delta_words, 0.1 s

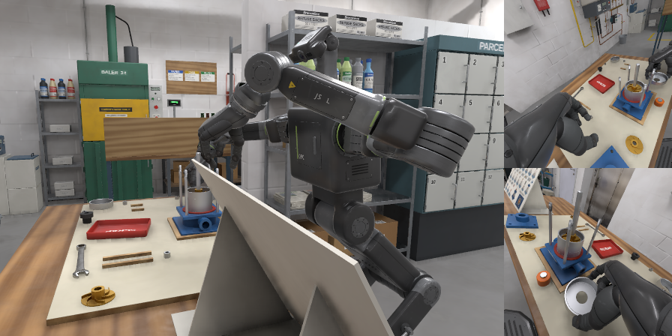R -153 266 1136, 24 94 -23, -62 -3 -79, 48, tips 15 2 125, 15 87 125, 6 44 63, -10 41 57, -22 41 52. L -61 110 748, 6 94 34, 99 0 -16, 15, tips 15 -26 124, 15 -68 125, 7 -44 74, -10 -40 66, -21 -39 59. Base. Camera 343, 0 16 99, 100 -1 0

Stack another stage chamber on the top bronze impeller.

R up 55 near 4 cw 6 close 15t501513501i501487500m500501499r500501499l500500500 L right 0 close 1t500500500i500500500m500500500r500500500l500500500 B500500500
